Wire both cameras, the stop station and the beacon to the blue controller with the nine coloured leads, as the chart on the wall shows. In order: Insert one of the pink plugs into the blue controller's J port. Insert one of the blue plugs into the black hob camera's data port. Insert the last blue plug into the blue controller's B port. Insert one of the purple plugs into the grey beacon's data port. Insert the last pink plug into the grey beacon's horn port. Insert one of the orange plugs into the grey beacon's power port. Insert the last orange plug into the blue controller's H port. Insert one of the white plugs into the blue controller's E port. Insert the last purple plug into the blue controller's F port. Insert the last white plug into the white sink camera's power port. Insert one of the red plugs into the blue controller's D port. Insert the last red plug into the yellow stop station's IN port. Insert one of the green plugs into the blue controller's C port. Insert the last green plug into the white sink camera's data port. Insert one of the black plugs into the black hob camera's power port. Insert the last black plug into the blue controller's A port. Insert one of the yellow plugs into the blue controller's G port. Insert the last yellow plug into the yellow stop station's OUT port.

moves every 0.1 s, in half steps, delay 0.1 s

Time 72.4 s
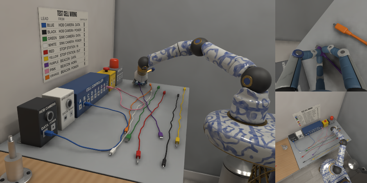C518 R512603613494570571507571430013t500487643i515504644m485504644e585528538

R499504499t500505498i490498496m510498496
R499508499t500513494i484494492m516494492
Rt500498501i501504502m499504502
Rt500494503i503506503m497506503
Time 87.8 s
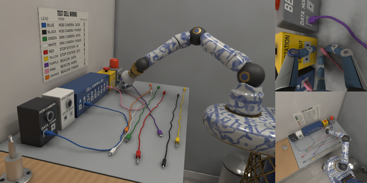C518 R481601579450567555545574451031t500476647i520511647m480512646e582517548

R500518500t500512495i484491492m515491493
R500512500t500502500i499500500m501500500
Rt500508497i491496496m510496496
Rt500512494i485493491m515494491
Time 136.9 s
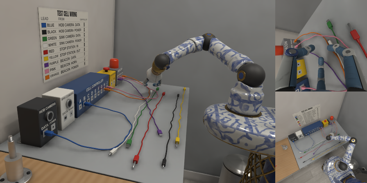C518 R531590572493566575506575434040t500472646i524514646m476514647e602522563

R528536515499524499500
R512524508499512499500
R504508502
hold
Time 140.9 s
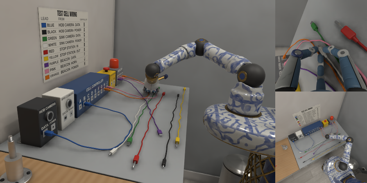C518 R531603575508567574492575434015t500482646i514506645m487506645e593531562

R500508503t500515493i485494491m513494492
Rt500514493i483493490m517493491
Rt500494503i502505503m498505503
R501504501t500489505i503507504m497507504
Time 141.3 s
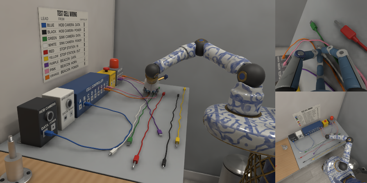C518 R531604576509567574492575434004t500493642i511502644m489503644e593531562

Rt500488505i503508504m497508504
Rt500495502i503508503m497508503
R500508500t500503500i500504501m499505502
R500510500t500510496i491498496m509498496
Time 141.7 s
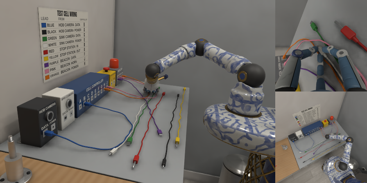C518 R531603576508566574492575434013t500483647i513504646m488504645e593531562

Rt500520490i478490486m521491487
R500508503t500527482i467485473m532486474
R500502503t500524483i465485470m534486471
R500498503
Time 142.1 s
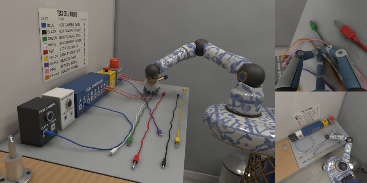C518 R531604575509566574492575434004t500493643i511501644m489501644e593531562

R501494501t500521485i466486471m533486472
R500490500e503482497
R500486500e499476493
R500480500e500472492
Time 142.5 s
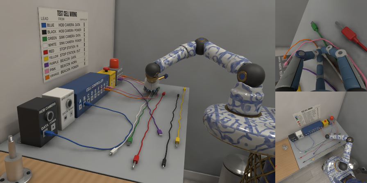C518 R531602576508567574492575434002t500495642i511501644m490501644e593528561

R500472500e503472492
R500464500
R500462500t500519486i467486472m532486473
R500464500
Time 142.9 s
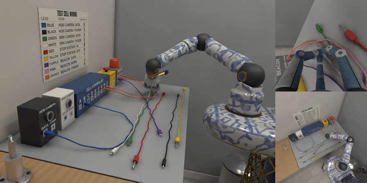C518 R531595576508567574492575434002t500495642i511501644m490501644e595522560

R500474500
R500488500
hold
hold
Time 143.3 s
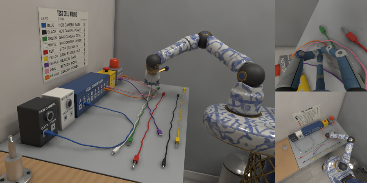C518 R531591576509567574492575434002t500495642i511501644m490501644e595520559

hold
R493488490500492500500
R484476477500482500500
R475474463501472501500
R464478452503466500500
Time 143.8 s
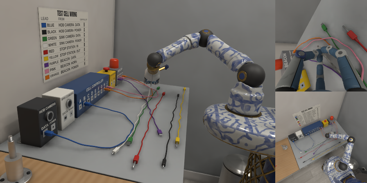C518 R527588571499566575500575434002t500495642i511501644m490501644e596517558

R455486441503460500500e492490491
R451494434501456501500e488498492
R448498431501456501500e486498491
R448498431501456501500e485498489
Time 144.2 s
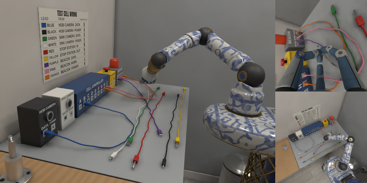C518 R516586558476565572520576438002t500495642i511501644m490501644e593515555

R448498431503456503500e486500491
R449500433503456503500e488502492
R447502432501454501500e489504494
R447502432501454501500e489508497
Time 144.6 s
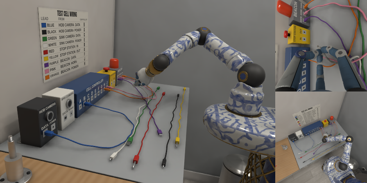C518 R504586542453563562538577450002t500495642i511501644m490501644e590516553

R447502432501454504500
R447504432501454504500
R447504432500456503500
R446504435500456503500
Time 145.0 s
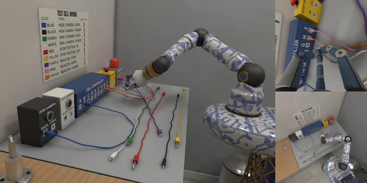C518 R493586529436562546550579464002t500495642i511501644m490501644e587517552

R445508442500458506500
R446514452498462504500
R448518469500470503500
R451522482500478503500
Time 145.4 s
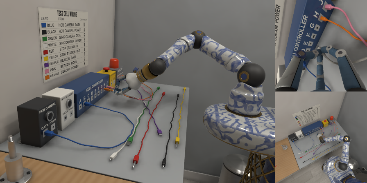C518 R479589516424560525557580481002t500495642i511501644m490501644e583521551

R459524494499484501500e487534504
R468520497499488501500
R482510501
hold
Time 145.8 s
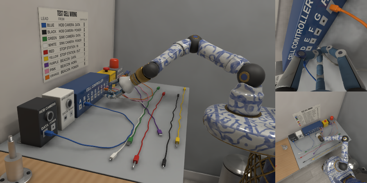C518 R472593515422560518558580486002t500495642i511501644m490501644e580527551

hold
hold
hold
hold
R489504499
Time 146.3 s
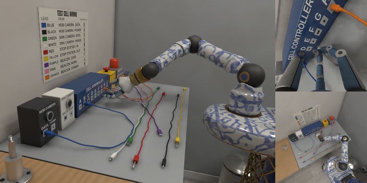C518 R472593515422560518558580486002t500495642i511501644m490501644e580527551

R476506497501502501500
R470506497
R472504499501502501500
R479502500
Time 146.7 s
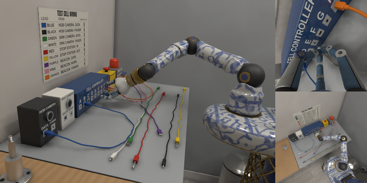C518 R467594514422559519557581486002t500495642i511501644m490501644e577528549

R486502502
R493500501
hold
hold
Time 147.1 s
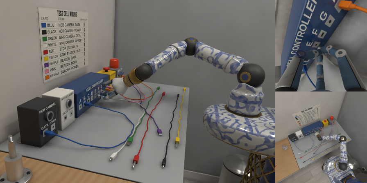C518 R464595515421559519557581486002t500495642i511501644m490501644e575530548

hold
R497500503500500503500
R494500503500498506500
R491500502
R491500502500498503500
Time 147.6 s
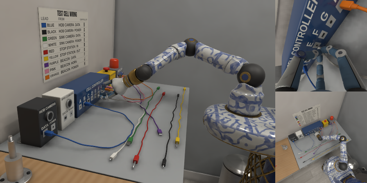C518 R463595515420557518555582486002t500495642i511501644m490501644e575531548

R491500502
R490500504i466486471m533486472
R491500502
hold
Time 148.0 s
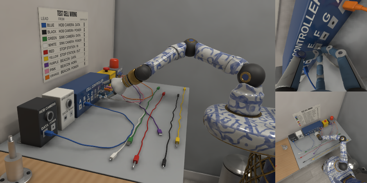C518 R462594515419556518555583487001t500496641i511501644m490501644e575531548

hold
R491500502
R487500504
R484500504
R486500505t500517488i465485470m533485471
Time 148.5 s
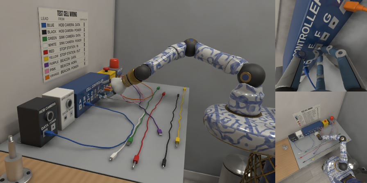C518 R461594515419556518555583486001t500497641i511502644m490502644e574531547

R486504505
R483506505
hold
R487504504i466485471m533485472
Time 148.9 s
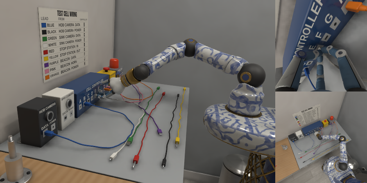C518 R460594516419556518555583487000t500497641i511502644m490502644e574531547

hold
hold
R496502501
R503502500t500513491i473488480m526488481
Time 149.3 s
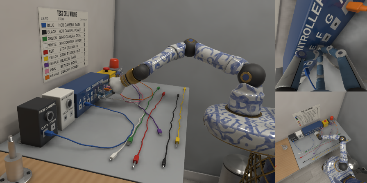C518 R460594516419556518555583487000t500497641i511502644m490502644e574531547

R503500500t500505497i490496495m510496495
Rt500500499i500501500m500501500
Rt500499500i501501500m500501500
Rt500498500m499501500
Ri500501499m500501499
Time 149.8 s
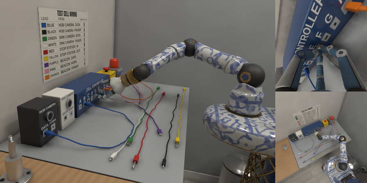C518 R461594516419556518555583487006t500494641i513503645m487503645e574531547

Rm500501499
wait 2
R504494499
R510488499t500497500i502502500m499502500
R519482497t500490503i505506501m495506501
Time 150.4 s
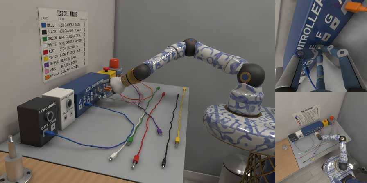C518 R462593516419556518555583487007t500494641i514504645m486504644e575530548

R526478493t500488504i506506502m494507502
R530476491t500489504i504505502
R530478494t500493502i502503501
R520488495t500496502m499501501
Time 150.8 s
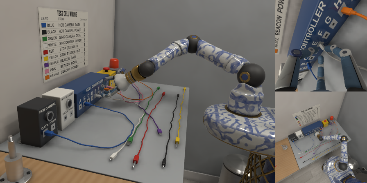C518 R468588514419556518554583487025t500481645i519510646m481510646e579525549

Rt500497501
hold
hold
R512492492500490497500t500497500i503502500m498502500
R525484480500478497500t500494500i505504500m495503500e529486520
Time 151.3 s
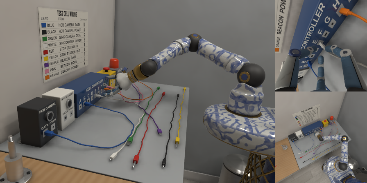C518 R469588514419556517555583487028t500478646i519511646m481510647e580524550

R540482469500466497500i505503500
R547488463499458496500m497502500
R553492452500450494500
R558496445500446494500
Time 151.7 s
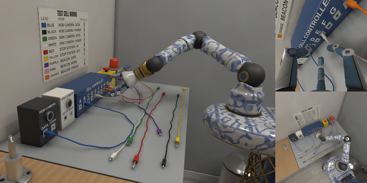C518 R476585507419558500558581500039t500472646i523514646m476513647e587520554

R558502442500446494500
R558506442500444494500
R558506442500444494500
R558504442500446494500
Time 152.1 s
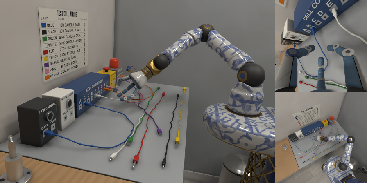C518 R490585493429562466556579527040t500472646i524514646m476514647e595504549

R556502443502446496500
R556500443504446496500
R558504442503444494500
R557506440503444494500
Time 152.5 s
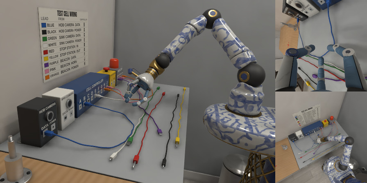C518 R503586479448564443543577548040t500472646i524514646m476514647e592490532

R557506440506446495500
R557506440507446496500
R557508440506444497500
R555510442504444496500
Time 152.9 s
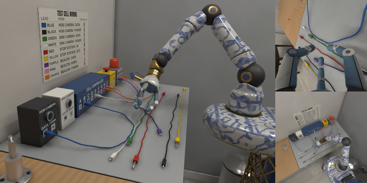C518 R514587467472567432525574563040t500472646i524514646m476514647e588489526

R548516448503450497500
R539524457504456499500
R527530470504466499500
R518532481503476500500
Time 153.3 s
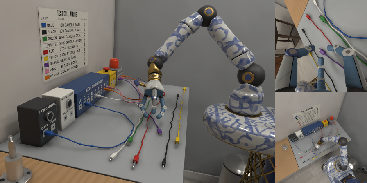C518 R525591456499570428501572570040t500472646i524514646m476514647e581491521

R509520492500488500500
R504506496500496500500
hold
hold
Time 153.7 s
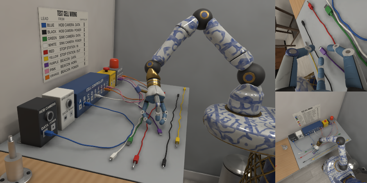C518 R527595454507571429493571570040t500472646i524514646m476514647e577495520

R509508495t500502500i498499500m503499500
R519518488t500505500i496498500m504498500e498508507
R519522488t500502500i498499500m501499500e495510510
R515522492t500508497i490494496m510494495e493510507
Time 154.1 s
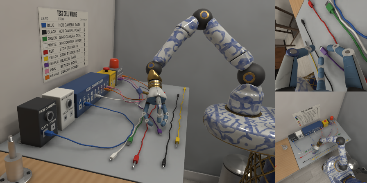C518 R530598452507571430493571570034t500475646i522513646m479513647e577496521

R507518496t500501500i499499500m501499500e493510504
R501516499t500506498i492496497m508495497
R500516500t500512496i486492493m515492493
R500514500t500501500i498499500m502499500
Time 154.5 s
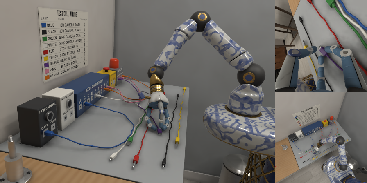C518 R531602451507571430493571570023t500480645i516509645m484509645e575498522

Rt500495502i506504503m494504503
Rt500491504i507507504m492508504
R500502500t500496502i504505503m496505503
Rt500503499i497500499m504500499
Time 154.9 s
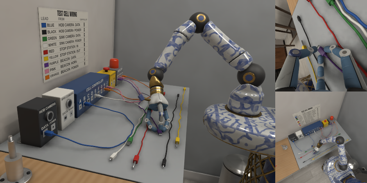C518 R531603451507571430493571570023t500479646i517508645m483508645e575499522

R500504500t500511496i489495495m512495495
R500506500t500516493i482491490m519491490
Rt500511495i485493492m515493492
Rt500492503i504506503m495506503
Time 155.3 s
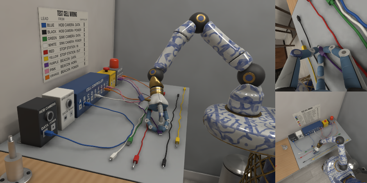C518 R531604451507571430493571570013t500487643i515505644m486505644e574499522

Rt500489506m497507504
R500500500t500495504i497504501m503503501
R500504500t500507498i490498496m511497496
Rt500513494i484494492m516494491
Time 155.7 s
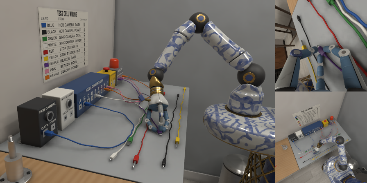C518 R531603451507571430493571570018t500482646i516506645m485505645e574499522

Rt500497501i501505502m498506501
Ri502506503m496507502
R500502500t500494504i502508503m498507503
R500506500t500503500i494501499m506501499
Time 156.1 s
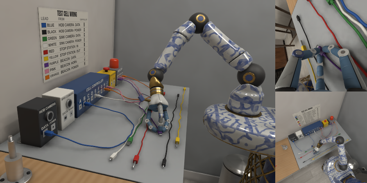C518 R531604451507571430493571570015t500485645i515504645m485504645e574499522

Rt500516492i480493489m520492489
Rt500525484i469486477m532486476
Rt500523484i467486473m534486473
R500498500t500517488i468488475m533487474
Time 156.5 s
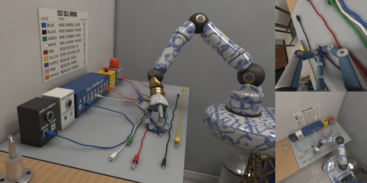C518 R531604451507571430493571570007t500493641i514502644m487502644e574499522

R500494500t500515490
R500490500i467488474m533487473
R500486500t500512492i466488473
R500482500t500511493
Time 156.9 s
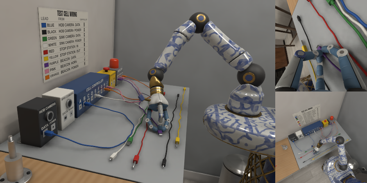C518 R531603451507571430493571570005t500496640i514502644m487502644e575499522

R500478500
R500468500
R500460500t500510494i466489474m533488473
R501462499
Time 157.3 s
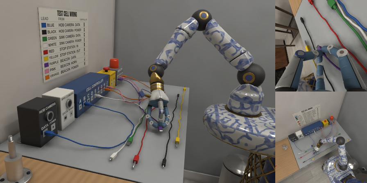C518 R531598451507571430493571570005t500496640i514502644m487502644e577495521

R500468500
R500482500t500509495i467490474m533489474
hold
hold
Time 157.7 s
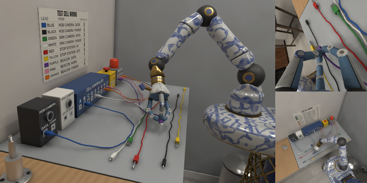C518 R531591451507571430493571570005t500496640i514502644m487502644e581491519

R494490508499508499500t500507496i467491476m533490475
R488480519499520499500i467492476m532491475
R481476533497530500500t500506497m532491476
R475478541497538500500
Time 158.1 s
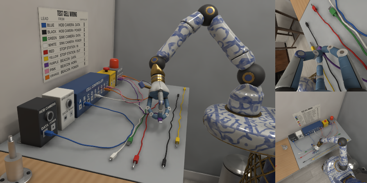C518 R529589454500570429500571570005t500496640i514502644m487502644e585488520

R468484551497542500500
R462492556497546500500t500505498i468493478m532492477
R460498560497546503500e528498531
R459498562497546503500t500504498i469493479m531493478e528500534
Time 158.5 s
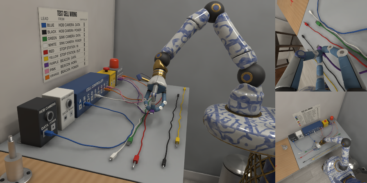C518 R523586464480569430520573566005t500496640i514502644m487502644e591486523

R459498562497548503500t500503498i470494479
R458500560497548503500t500501499i471494480m530494479
R459500562497548503500t500501500i471495481m529494480
R459500562497548503500t500501500
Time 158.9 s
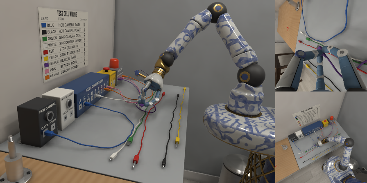C518 R512586479453566441542575551005t500495641i514503644m487502644e597487532

R459502559497548503500i468493477m532493476
R458504557498546504500i469494478m531493477
R459502559500546503500i470494480m530494479e533636640
R457496566498548504500t500501500
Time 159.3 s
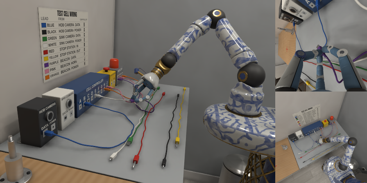C518 R503587492435565460556576533005t500495641i514503644m487502644e603504553

R455496563498548507500t500500501i471495480
R453498562498548507500m530495479
R452500560500550506500t500499501m530495480
R452502557500548506500i471495481m529495480
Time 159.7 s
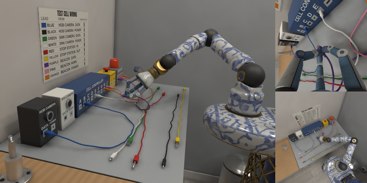C518 R493587507424563484562578511005t500495641i514503644m487502644e602522563

R452508554501546507500t500498502i472496482m529496481
R450512549503542506500t500497502
R450516537501534504500
R452520527501526501500e453534484
